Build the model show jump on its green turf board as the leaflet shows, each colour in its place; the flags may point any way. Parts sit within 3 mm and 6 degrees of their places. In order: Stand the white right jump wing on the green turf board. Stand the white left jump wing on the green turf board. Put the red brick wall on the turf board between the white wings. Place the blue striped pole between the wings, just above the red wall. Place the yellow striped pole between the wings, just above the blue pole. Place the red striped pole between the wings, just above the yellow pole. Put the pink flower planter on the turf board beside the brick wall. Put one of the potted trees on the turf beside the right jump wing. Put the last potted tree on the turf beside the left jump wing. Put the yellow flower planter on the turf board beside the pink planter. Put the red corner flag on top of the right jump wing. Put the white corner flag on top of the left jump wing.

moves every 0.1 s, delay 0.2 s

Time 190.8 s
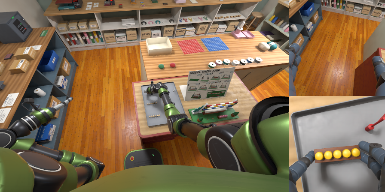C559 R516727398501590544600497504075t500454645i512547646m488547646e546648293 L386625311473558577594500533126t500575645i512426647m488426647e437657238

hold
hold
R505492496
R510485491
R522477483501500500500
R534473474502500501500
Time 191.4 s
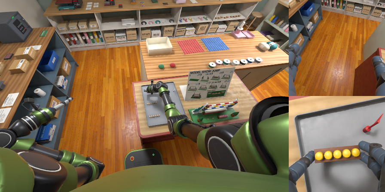C559 R516724397501590544600497504075t500454645i512547646m488547646e547649292 L386625311473558577594500533126t500575645i512426647m488426647e437657238

R545471466504500501500
R550471461505499501500
R553473458505499500500
R553474457505499500500
R553476456506499499500
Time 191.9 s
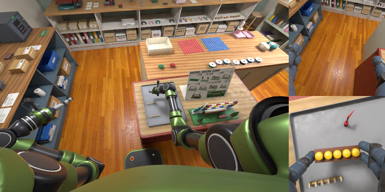C559 R529714388500588547600498504075t500454645i512547646m488547646e552654276 L386625311473558577594500533126t500575645i512426647m488426647e437657238

R553477455506499499500
R553478454506499498500
R552478453505499498500
R552479452505500497500
R551480452504500497500
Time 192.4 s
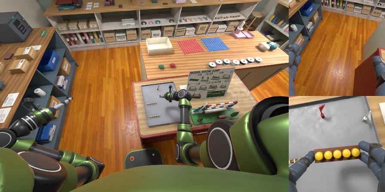C559 R553703369499584555600497506075t500454645i512547646m488547646e553657253 L386625312473558577594500533126t500575645i512426647m488426647e437657239

R551481451503500496500
R552482452502500496500
R554484454500500496500
R557486456499500496500
R560489460498501496500
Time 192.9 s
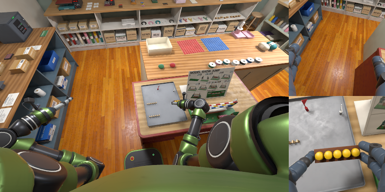C559 R571695352502581559600493506075t500454645i512547646m488547646e548656244 L386625312473558577594500533126t500575645i512426647m488426647e437657239

R563491464499502495500
R565493470500505493500
R567495474502508492500
R569500479502509491500
R570504482501509492500
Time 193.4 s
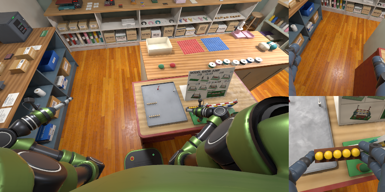C559 R598690335509580559599486504075t500454645i512547646m488547646e546657248 L386625312473558577594500533126t500575645i512426647m488426647e437657239

R570511486499507494500
R568518490496504496500
R562527494494501498500
R556535497492498500500
R547544499491496503500
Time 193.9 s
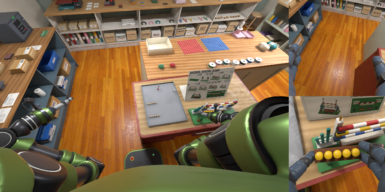C559 R623693330521579558597478495075t500454645i512547646m488547646e555657255 L386625312473558577594500533126t500575645i512426647m488426647e437657239

R539551501490493507500
R530553503490491510500
R522549503490490512500
R514539503492491512500
R507528502494493511500
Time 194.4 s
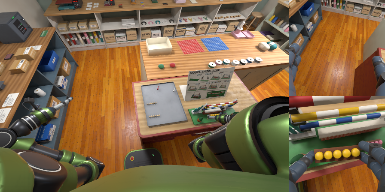C559 R642711330513586549599484504075t500454645i512547646m488547646e575654265 L386625312473558577594500533126t500575645i512426647m488426647e436657239

R502515501496495507500
R500506499
hold
hold
R499499499
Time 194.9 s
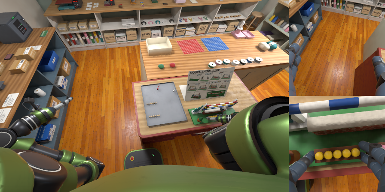C559 R645723331496590542599497514075t500454645i512547646m488547646e591646273 L386625312473558577594500533126t500575645i512426647m488426647e436657238

hold
R499502500
R499506500500501501500
R498509500
R499510499
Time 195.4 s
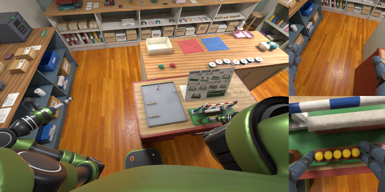C559 R645723331496591542599497515075t500454645i512547646m488547646e591646273 L386625312473558577594500533126t500575645i512426647m488426647e436657239

R499508499501500500500
R500507499
R500506499
R499507499
R499507499
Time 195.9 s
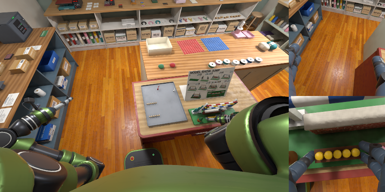C559 R645727331496590542599498514075t500454645i512547646m488547646e593645274 L386625312473558577594500533126t500575645i512426647m488426647e436657239

R499508499
R500506499
hold
hold
hold
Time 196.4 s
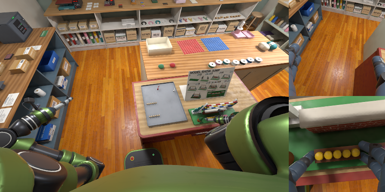C559 R645730331496590543599498514075t500454645i512547647m488546646e594645274 L386625312473558577594500533126t500575645i512426647m488426647e436657239

hold
Rt500509500i500493500m500494500
Rt500503500i500498500m500498500
Rt500499500i500501500m500501500
Rt500498500i500502500m500502500
Rt500497500i500504500m500504500
Rt500496500i500505500m500506500
Rt500492500i500506500m500510501
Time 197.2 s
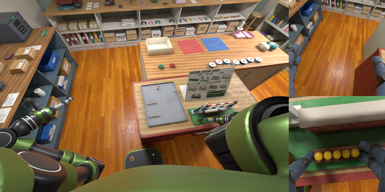C559 R645730331496590543599497514078t500452645i512548647m488547646e595645275 L386625312473558577594500533126t500575645i512426647m488426647e437657239

Rt500494500i500504500m500511501
Rm500512500
Rm500513500
Rm500512499
Rm500511499
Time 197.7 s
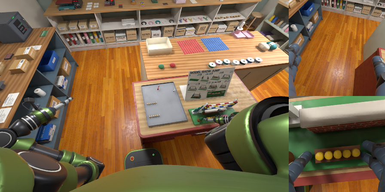C559 R645730331496590543599497514090t500445645i512554647m488551647e595645275 L386625312473558577594500533126t500575645i512426647m488426647e437657239

Rm500509499
hold
hold
R500496499m500504500
R500490498m500503500
R500480499m500498500
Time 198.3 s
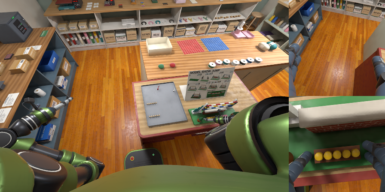C559 R645730331496590543599497514094t500445645i512554647m488559646e594645274 L386625312473558577594500533126t500575645i512426647m488426647e437657239

R499472498t500506500i500496500m500496500
R499462499502502497500t500513500i500488500m500488500
R498454499504505493500t500513500i500488500m500487500
R493445498506509490500t500513500i500488500m500487500
R488439498509512488500t500513500i500488500m500487500
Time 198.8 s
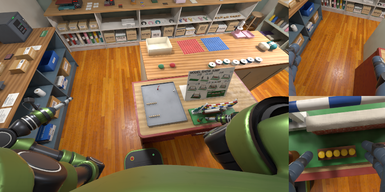C559 R645723331497590543599497513087t500450645i512550647m488557646e590647272 L386625312473558577594500533126t500575645i512426647m488426647e436657239

R480439499510512489500t500512500i500488500m500488500
R474444500510510492500t500512500i500488500m500488500
R466453502509507495500t500512500i500488500m500488500
R459461504509505497500t500511500i500488500m500488500
R449471508511506497500t500504500i500493500m500488500
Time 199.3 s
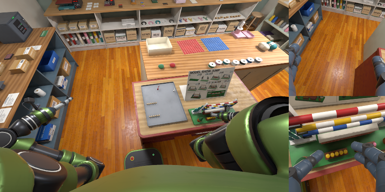C559 R641700331516584551598482498050t500468645i512532647m488538646e573654264 L386625312473558577594500533126t500575645i512426647m488426647e436657239

R442480511513508496500t500504500i500495500m500488500
R435489515516510497500m500499500
R433496520517510498500t500506499i500496499m500499500
R435503527517510501500t500499500i500499500m500499500
R439508534516509503500t500503499i500497499m500495499
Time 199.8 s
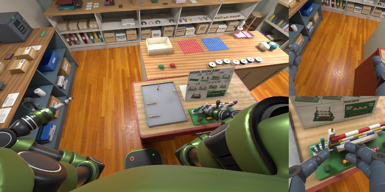C559 R618688336527573562596479483026t500479645i512521647m488523647e547657249 L386625312473558577594500533126t500575645i512426647m488426647e436657239

R445513541515508505500t500499501i500499500m500497500
R450516546513507507500t500501500m500499500
R453517550510507508500t500504499i500497499m500498499
R454518552506508509500t500501500i500500501m500499500
R454517553503508510500t500499501m500498501
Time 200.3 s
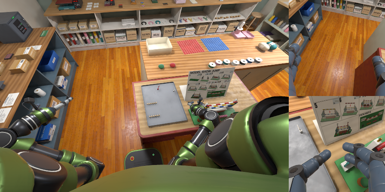C559 R597691350532562571594487469022t500480645i512519646m488521646e540655239 L386625312473558577594500533126t500575645i512426647m488426647e437657239

R453517553500508510500t500497501m500499501
R452516552498509510500i500501500
R451515552495509510500
R450515551493510509500
R449515551491511508500
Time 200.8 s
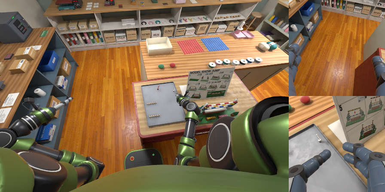C559 R576699373533565569590501456022t500480645i512519647m488519647e551657245 L386625312473558577594500533126t500575645i512426647m488426647e437657239

R448516550490512506500
R448516550489512505500
R448517549490511504500
R450518548490510503500
R453520545492509501500
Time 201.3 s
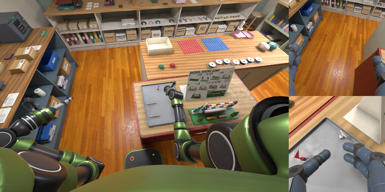C559 R558705391536575555582502443022t500480645i512519647m488519647e553656264 L386625312473558577594500533126t500575645i512426647m488426647e437657239

R458520541494507501500
R466519533496505500500
R475515525
R485509515
R493504506499500501500
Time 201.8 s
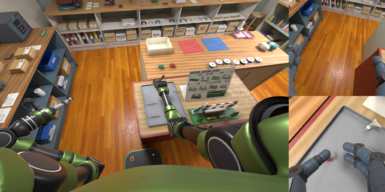C559 R539714409541581542575496433022t500480645i512519647m488519647e546649291 L386625311473558577594500533126t500575645i512426647m488426647e437657238

hold
hold
hold
hold
R501507500
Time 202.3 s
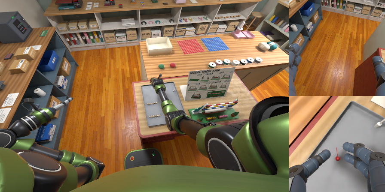C559 R535717413541582540574495433022t500480645i512519647m488519647e543645297 L386625311473558577594500533126t500575645i512426647m488426647e437657238

R501515500
R501521499
R501522499
R501518499
R501514499t500504500i500496500m500495500
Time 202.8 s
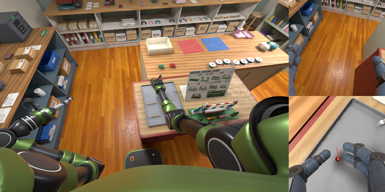C559 R536721413541582540574495433022t500480645i512519647m488519647e543644300 L386625311473558577594500533126t500575645i512426647m488426647e437657238

R501509498t500505500i500495500
R501505499t500505500i500495500m500495500
Rt500505500i500495500m500494500
Rt500505500i500495500m500494500
R500500499t500505500i500495500m500494500
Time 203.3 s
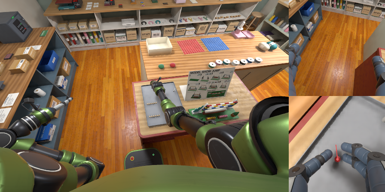C559 R536726413541582540574495433014t500484645i512515647m488515647e542643302 L386625311473558577594500533126t500575645i512426647m488426647e437657238

Rt500505500i500495500m500494500
Rt500505500i500495500m500494500
Rt500505500i500495500
R501498499t500502499i500498499m500498499
R501496499t500506497i500496498m500495497
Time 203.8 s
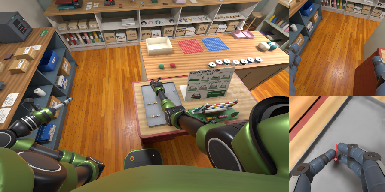C559 R536727413541582540574496433000t500491646i512509647m488508647e542642302 L386625311473558577594500533126t500575645i512426647m488426647e437657238

R501492499t500509495i500493496m500492496
R501487499t500510495i500492496m500492496
R501482499i500491496m500491496
R501478499i500492497
R501478498
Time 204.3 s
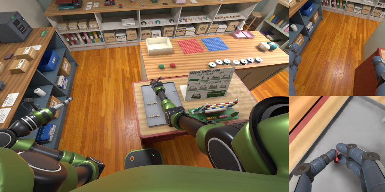C559 R536724413541582540574496433000t500493645i512507646m488506647e543644300 L386625311473558577594500533126t500575645i512426647m488426647e437657238

R500483499
R500490499
hold
hold
hold
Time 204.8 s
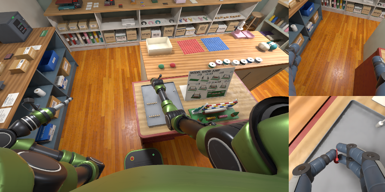C559 R536718413541582540574496433000t500493645i512507646m488506646e543645298 L386625311473558577594500533126t500575645i512426647m488426647e437657238

R505493496501499500500
R512486493501498500500
R525480486501497499500
R538476480502496499500
R549476473502496499500
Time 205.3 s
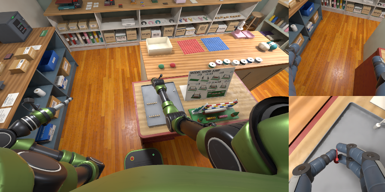C559 R537715412541582541575496434000t500493645i512507646m488506646e544646296 L386625311473558577594500533126t500575645i512426647m488426647e437657238

R557476470502495499500
R561477468502495499500
R562479469502495499500
R563481469502495498500
R563482470502495498500
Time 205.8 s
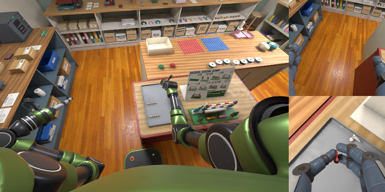C559 R558706402539580546579497439000t500493645i512507646m488506646e552653281 L386625311473558577594500533126t500575645i512426647m488426647e437657238

R564483471501495498500
R565483473501495498500
R566484474501496498500
R567484476501496497500
R567485477500496498500
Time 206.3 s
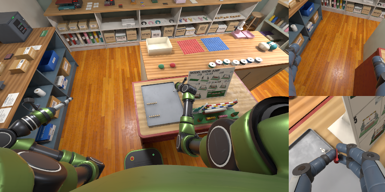C559 R584699390537578550583496445000t500493645i512507646m488506646e556656269 L386625312473558577594500533126t500575645i512426647m488426647e437657239

R567486479500495498500
R568485480500495498500
R568484482500496498500
R568483482499496498500
R568482483499496498500
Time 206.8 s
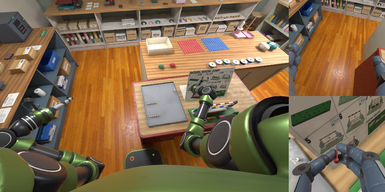C559 R611693382535577554587495451000t500493645i512507646m488506646e562655269 L386625312473558577594500533126t500575645i512426647m488426647e437657239

R568480482499495499500
R567479482499496499500
R566476482498496500500
R565475481498496500500
R565475480498495500500
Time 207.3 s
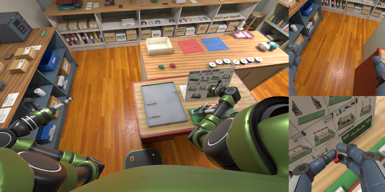C559 R638685376533577555590493456000t500493645i512507646m488506646e574652276 L386625312473558577594500533126t500575645i512426647m488426647e436657238

R565476479498495500500
R565479478499495500500i500491496
R565482477499496500500
R562489477499496500500
R557494478499497500500
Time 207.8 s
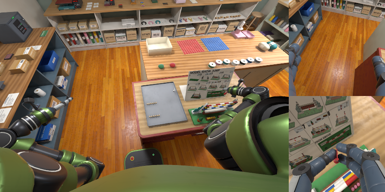C559 R665677368529578556593492463000t500493645i512507646m488506646e592643282 L386625312473558577594500533126t500575645i512426647m488426647e436657238

R547500481499497500500
R536503485
R522502490
hold
hold
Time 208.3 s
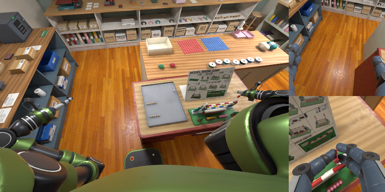C559 R685676361526579556594492467000t500493645i512507646m488506646e610631284 L386625312473558577594500533126t500575645i512426647m488426647e436657239

hold
R499499499
hold
R499502499
R498505499500500499500
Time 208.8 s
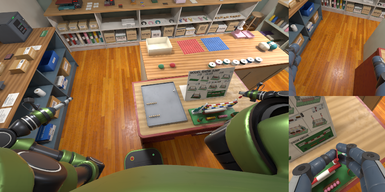C559 R687676360526579556594492467000t500493645i512507646m488506646e612629284 L386625312473558577594500533126t500575645i512426647m488426647e436657239

R498508499500500498500
R497508499
R498507499
R498505499
R499504499
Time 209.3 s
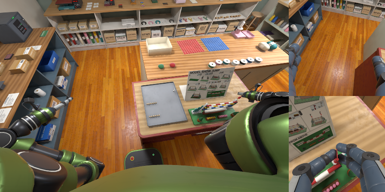C559 R687679360527578556594490467000t500493645i512507646m488506646e611630284 L386625312473558577594500533126t500575645i512426647m488426647e436657238

R500503499
R500503499
hold
hold
hold
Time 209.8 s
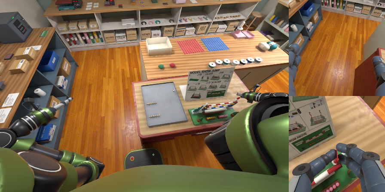C559 R687681360528578556594490467000t500493645i512507646m488506646e612629284 L386625312473558577594500533126t500575645i512426647m488426647e436657239

hold
hold
hold
R497498498
hold
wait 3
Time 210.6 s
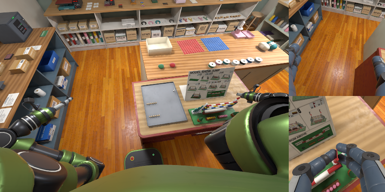C559 R687681360528578556594490467000t500493645i512507646m488506646e611630284 L386625312473558577594500533126t500575645i512426647m488426647e436657238

R499500499
R499503499
R499504499
R499505498
hold
hold
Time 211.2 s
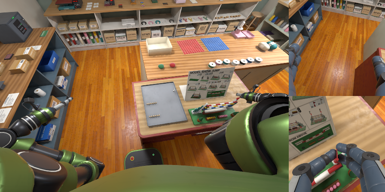C559 R687682360528578556594490467000t500493645i512507646m488506646e611630284 L386625312473558577594500533126t500575645i512426647m488426647e436657239

R499499499
hold
hold
Rt500504498i500495498m500496498
Rt500499500i500499500m500499500
Rt500499500i500502500m500502500
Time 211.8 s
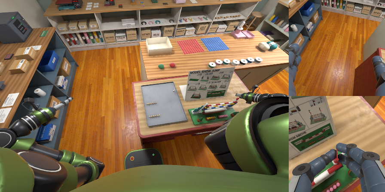C559 R687683360528578556594490467000t500493645i512507646m488506646e611630284 L386625312473558577594500533126t500575645i512426647m488426647e436657239

Rt500498500i500503500m500503500
Rt500497500i500504500m500504500
Rt500491500i500508500m500510500
Rt500490500i500509500m500510500
hold
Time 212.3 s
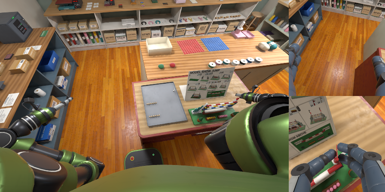C559 R686683360528578556594490467003t500489645i512510647m488509647e611630284 L386625312473558577594500533126t500575645i512426647m488426647e436657239

hold
Rm500502500
hold
Rt500500501
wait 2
R499494499
R499487498
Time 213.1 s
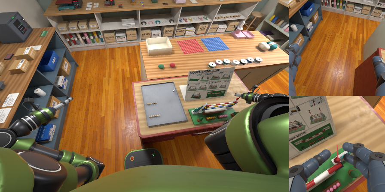C559 R686683360528578556594490467022t500480646i512519647m488519647e611630284 L386625312473558577594500533126t500575645i512426647m488426647e436657238

R499478498
R498471499
R496470500
R490473502
R475480505501500499500
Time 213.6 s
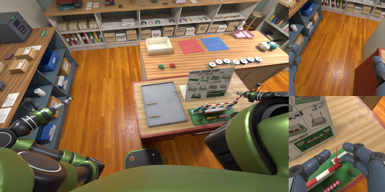C559 R686675360528578556594490467021t500480646i512519647m488519647e611630284 L386625312473558577594500533126t500575645i512426647m488426647e436657239

R459486510502499498500
R442493514505498496500
R433497517507497494500
R428501518510496493500
R427504518512496492500
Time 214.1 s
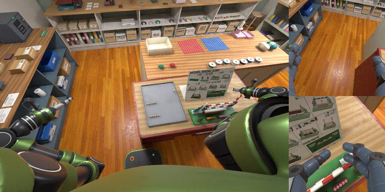C559 R673670364529576558594489468021t500480646i512519647m488519647e602637282 L386625312473558577594500533126t500575645i512426647m488426647e436657238

R427507518513494492500
R428510518513494493500
R429513518513493494500
R430517518512493495500
R431523516510492497500
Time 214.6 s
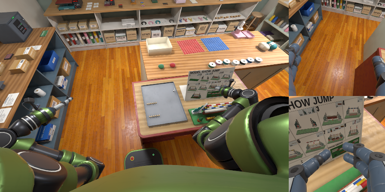C559 R644672372532562571594483472021t500480646i512519647m488519647e580651275 L386625312473558577594500533126t500575645i512426647m488426647e436657239

R433527515508491499500
R433529514505491501500
R434528515503491502500
R433527516500490504500
R434527517497490505500
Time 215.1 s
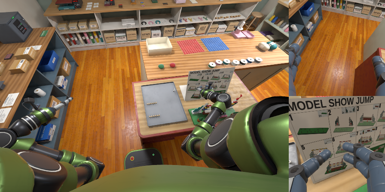C559 R616682379525553581597483480021t500480646i512519647m488519647e564656266 L386625312473558577594500533126t500575645i512426647m488426647e437657239

R436528520494490506500
R439531522491490506500
R444535526488491506500
R449539530486491505500
R459542532485492504500
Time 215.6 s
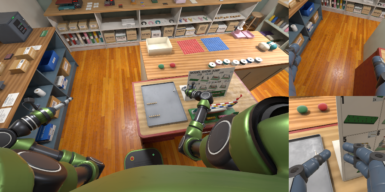C559 R590694387511559580599489494021t500480646i512519647m488519647e560656265 L386625312473558577594500533126t500575645i512426647m488426647e437657239

R470542533486492504500
R482537529488494503500
R491530524490495503500
R497518514
R499508506
